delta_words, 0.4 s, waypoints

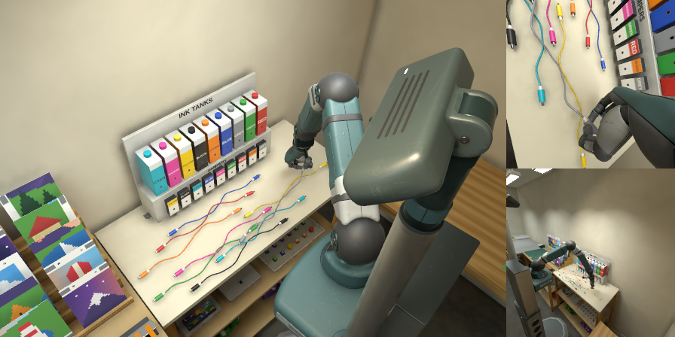R 197 1123 1034, 55 83 8, -79 49 36, 2, tips 18 33 107, 19 54 109, 6 45 61. Base. Camera 1197, 0 74 68, 100 -1 0

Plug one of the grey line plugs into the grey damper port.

R left 31 down 7 away 18 ccw 16 tipright 4 close 2t499509495i504483486m500500500 B500500500
